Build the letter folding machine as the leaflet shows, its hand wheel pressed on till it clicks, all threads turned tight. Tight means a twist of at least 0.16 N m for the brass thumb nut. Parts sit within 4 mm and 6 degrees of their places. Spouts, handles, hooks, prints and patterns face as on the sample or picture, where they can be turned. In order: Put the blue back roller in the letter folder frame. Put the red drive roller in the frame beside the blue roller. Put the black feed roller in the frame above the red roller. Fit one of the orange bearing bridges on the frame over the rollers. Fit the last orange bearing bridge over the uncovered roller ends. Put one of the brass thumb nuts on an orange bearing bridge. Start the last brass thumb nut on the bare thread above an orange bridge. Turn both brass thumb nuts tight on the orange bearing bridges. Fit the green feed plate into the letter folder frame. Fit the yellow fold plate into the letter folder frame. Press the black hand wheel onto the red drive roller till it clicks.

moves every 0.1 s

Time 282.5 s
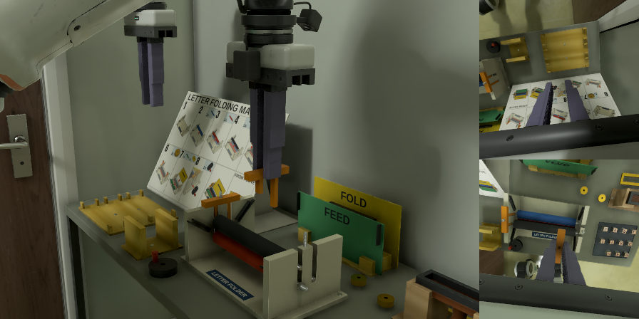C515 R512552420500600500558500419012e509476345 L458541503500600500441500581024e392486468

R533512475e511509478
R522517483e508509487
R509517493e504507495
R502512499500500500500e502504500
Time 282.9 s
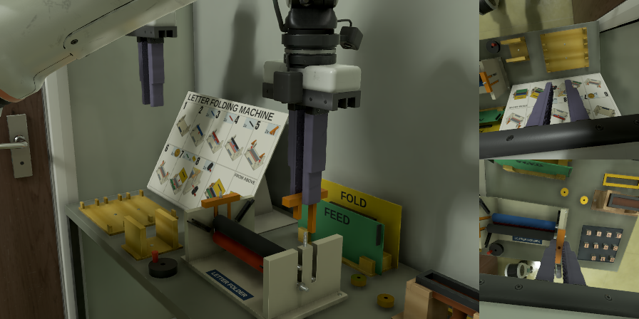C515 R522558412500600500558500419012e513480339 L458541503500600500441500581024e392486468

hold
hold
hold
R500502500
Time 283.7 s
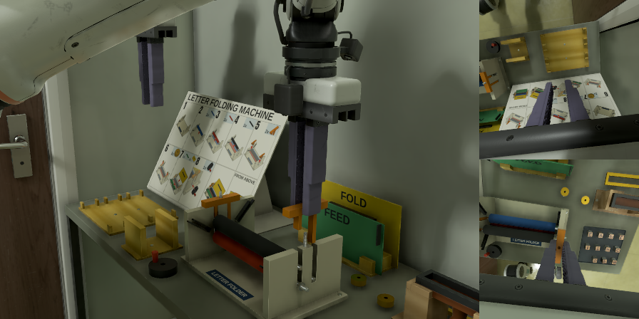C515 R522561413500600500558500419012e513481339 L458541503500600500441500581024e392486468

hold
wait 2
R500500500
R500504500
R500509500
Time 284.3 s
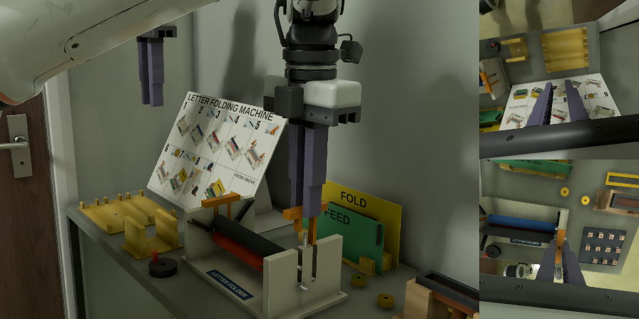C515 R522562413500600500558500419012e514481339 L458541503500600500441500581024e392486468

R500516500
R500521500
R500521499
R500517500
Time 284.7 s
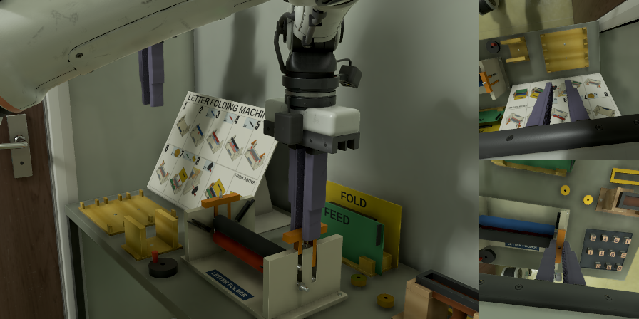C515 R523571412500600500559500419012e515484340 L458541503500600500441500581024e392486468

R500512500
R500508500
R500504500
R500502500
hold
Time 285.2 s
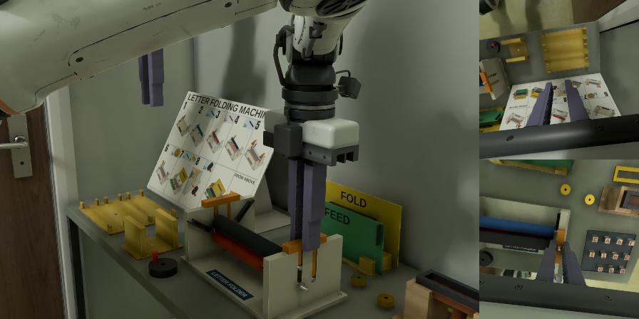C515 R523573413500600500558500419012e515486340 L458541503500600500441500581024e392486468

hold
R500501500500500501512
hold
hold
hold
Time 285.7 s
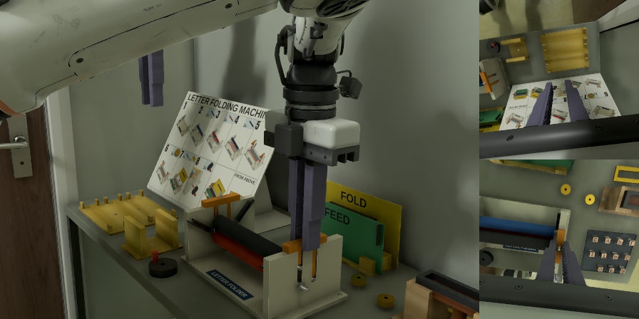C515 R523573413500600500558500419014e515486340 L458541503500600500441500581024e392486468

hold
hold
hold
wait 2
R500494500
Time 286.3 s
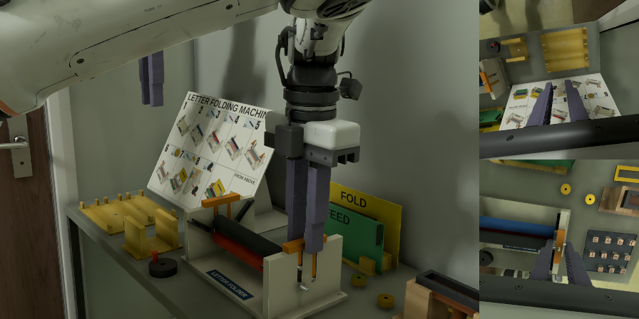C515 R523574413499600500558500419024e515487340 L458541503500600500441500581024e392486468

R501488501500500500515
R505479504
R511475508e494490508
R524483518
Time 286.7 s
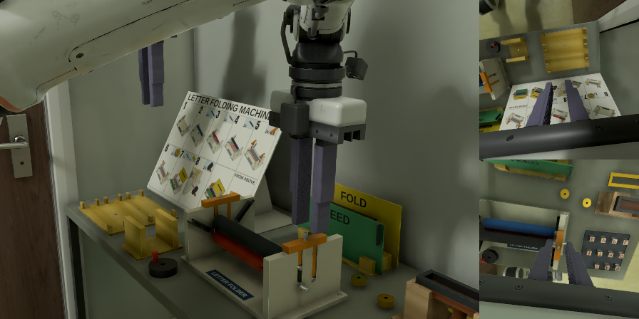C515 R525566414499600500558501419037e514484341 L458541503500600500441500581024e392486468

R535496526
R538512527
R534522525500500499500
R525530518
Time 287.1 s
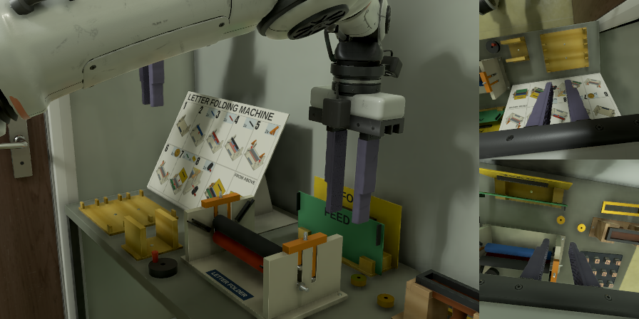C515 R540569425499600499558500419039e511492357 L458541503500600500441500581024e392486468

R517533513
R511526507
R506516504
R503507502
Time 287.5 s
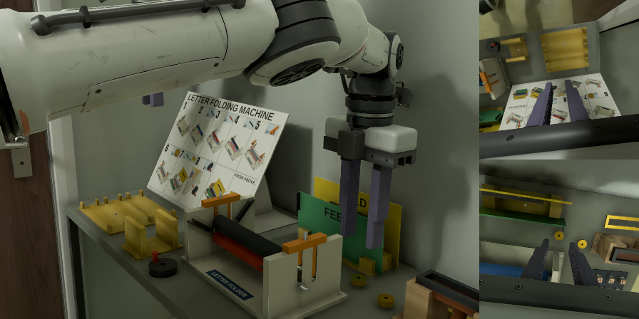C515 R545579429499600500558500419039e509501364 L458541503500600500441500581024e392486468

R501503501
hold
hold
R501504500
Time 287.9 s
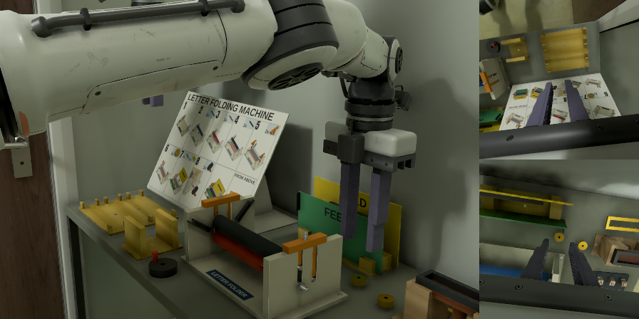C515 R545580429500600500558500419039e509502365 L458541503500600500441500581024e392486468

R501510500
R500519500
R500526500500500499500
R500527500
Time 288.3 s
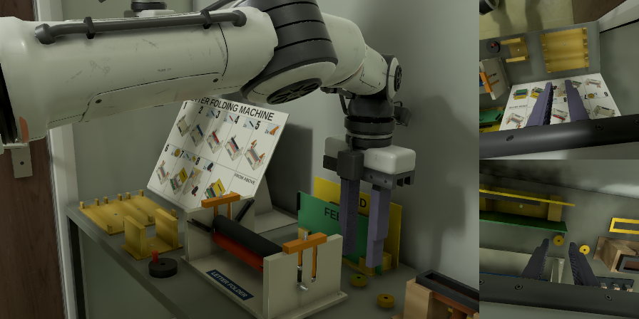C515 R546588429500600500558500419039e509506365 L458541503500600500441500581024e392486468

R500524500
R501517501
R500511500
R500505500
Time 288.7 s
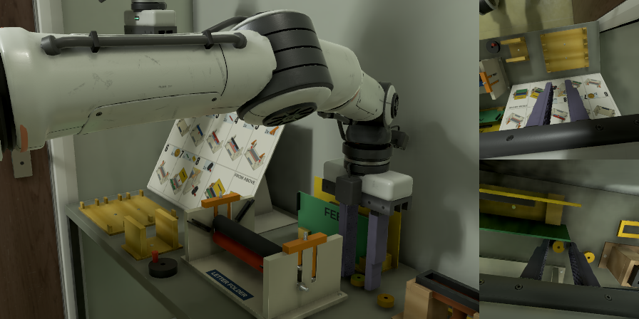C515 R546596429500600500558500419039e509510366 L458541503500600500441500581024e392486468

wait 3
R500500500
R500500500500500500474
hold
hold
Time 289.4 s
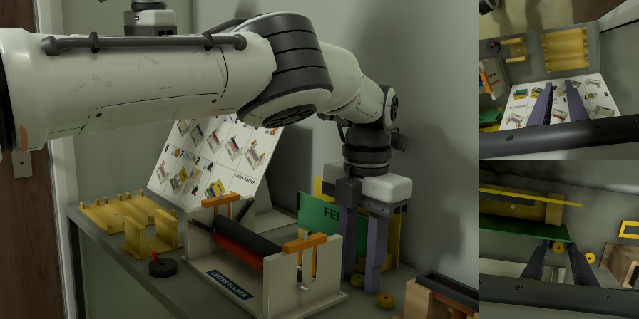C515 R546596429501600500558500419039e509510366 L458541503500600500441500581024e392486468

hold
hold
hold
R500499500
R500494500
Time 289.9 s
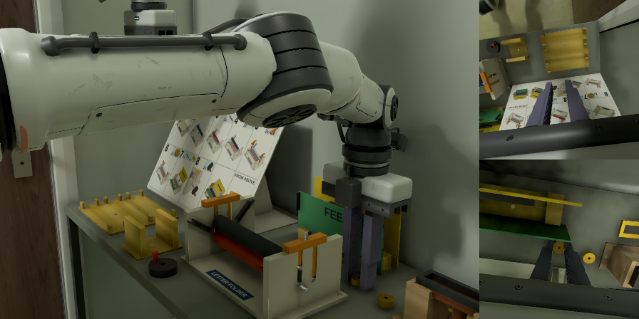C515 R546596429500600500558500419022e509510366 L458541503500600500441500581024e392486468

R499487500
R497476501
R493467504e499478498
R480466510e497475500
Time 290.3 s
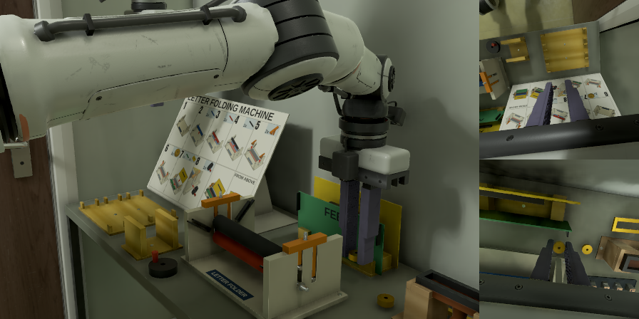C515 R543585431501600500558500419022e509504365 L458541503500600500441500581024e392486468

R466472516e495478502
R460477518e493481505
R458479519e490481507
R458479520
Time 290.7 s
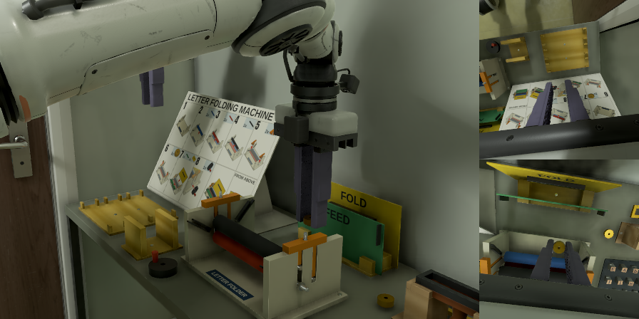C515 R528576438501600500558499419022e506495367 L458541503500600500441500581024e393486468

R458480520
R457480521
R458480520
R458480520
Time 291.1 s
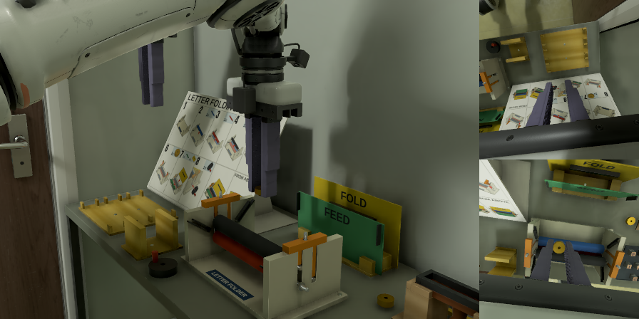C515 R507566448501600500558499419022e500489373 L458541503500600500441500581024e393486468

R459482520
R465492517
R473503513e487500512
R485511507e493502507
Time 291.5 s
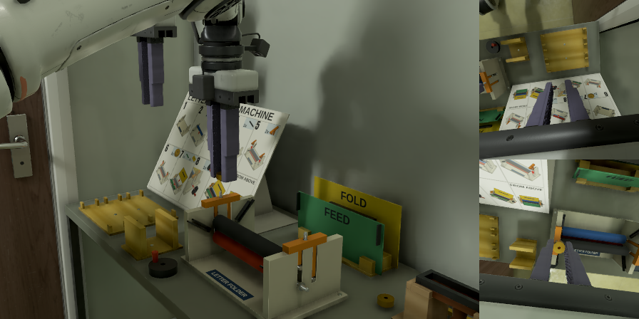C515 R493563454501600500558499419022e492487380 L458541503500600500442500581024e392486468

R495512502
R499508500
hold
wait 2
R501502500
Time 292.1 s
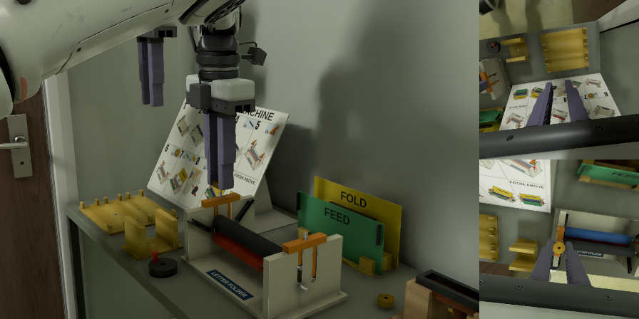C515 R493566455500600500558500419022e492488380 L458541503500600500441500581024e392486468

R501504500
R500506500
R500506500
R500505500
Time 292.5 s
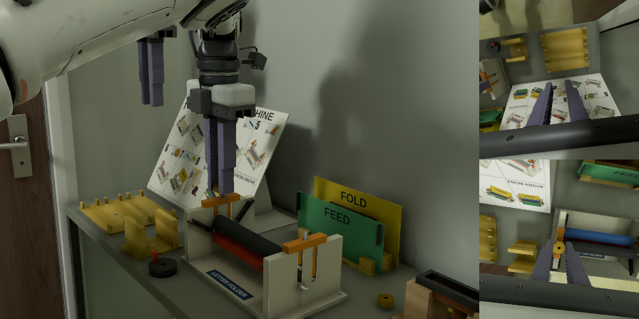C515 R493568455500600500558500419022e492489380 L458541503500600500441500581024e392486468

R500504500
R500503500500499501500
hold
hold
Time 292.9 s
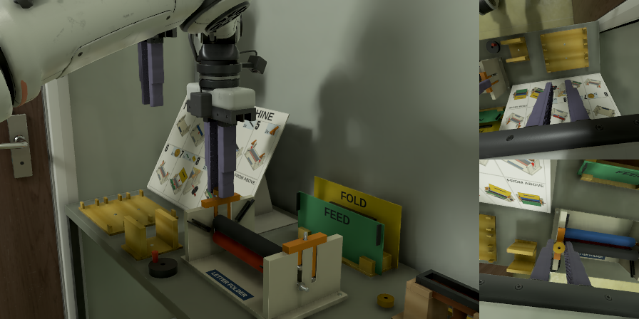C515 R493570455500600500559500419022e493490381 L458541503500600500441500581024e392486468

R500500500501501500510
hold
hold
hold
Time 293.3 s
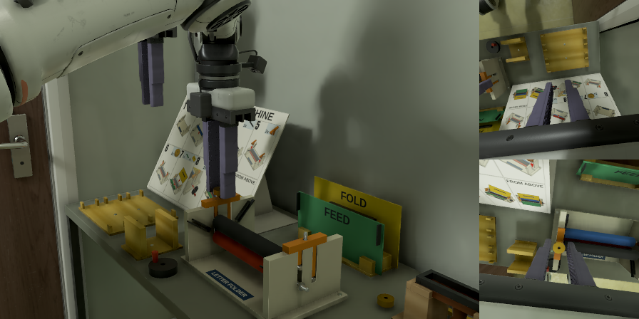C515 R493570455500600500558500419031e493490380 L458541503500600500441500581024e392486468

R500500500
hold
hold
R500494500
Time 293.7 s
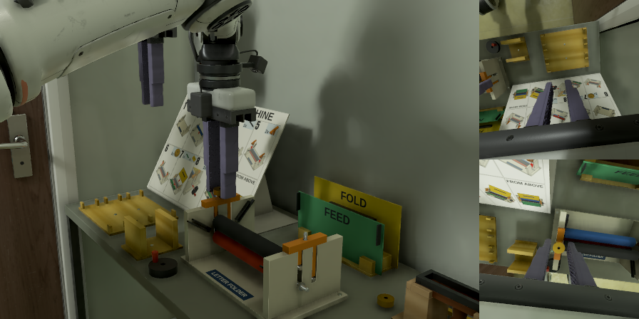C515 R493569455500600500558500419032e493490380 L458541503500600500441500581024e392486468

R501486499500500500508
R508478495500503500500
R516476489500508500500
R526485482500513500500
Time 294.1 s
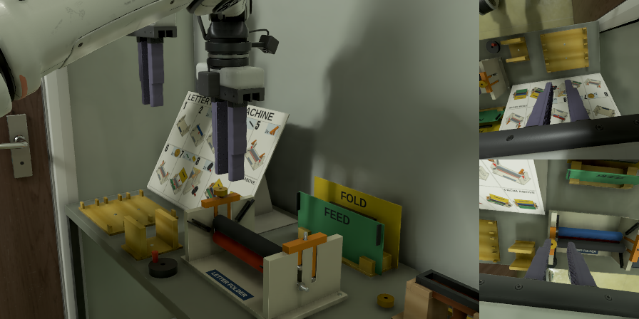C515 R496561452500600501554500416032e494486377 L458541503500600500441500581024e392486468

R534495477499517500500
R537500476499519501500e515496479
R537500476500519500500e514495479
R536499475500519500500e514496479
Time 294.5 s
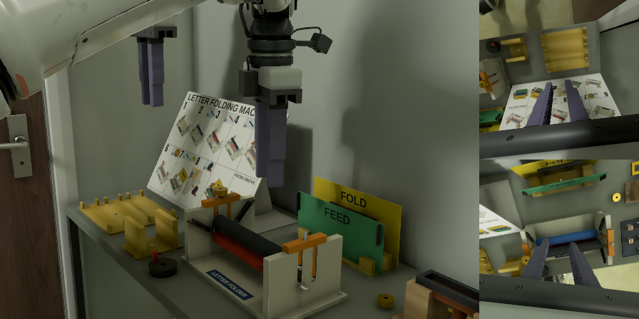C515 R514560441500600500525500403040e501483368 L458541503500600500441500581024e392486468

R536500475500518500500
R537502476500518500500
R537504476500518500500
R537507475499519500500e513510483
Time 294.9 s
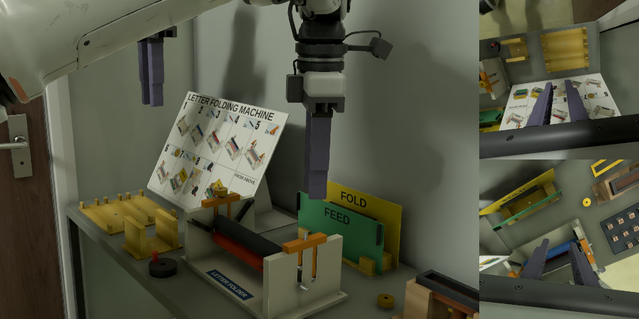C515 R530561430500600501497501400040e507484359 L458541503500600500441500581024e392486468

R537511475499519500500e513513484
R536520476500518500500
R535527477500517499500
R530532480500515499500e511523489
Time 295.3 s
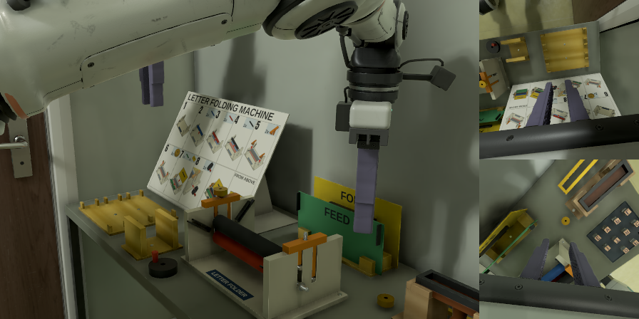C515 R546571419500600500470500404040e513490353 L458541503500600500441500581024e392486468

R525532484500513500500
R518525488500509500500
R510515493500505499500
R504506497
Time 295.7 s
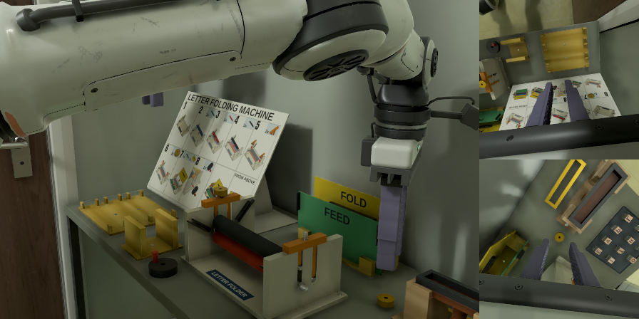C515 R552580415500600500459500409040e515498350 L458541503500600500441500581024e392486468

hold
R500500501
hold
R500501500
R500505500
R500510500
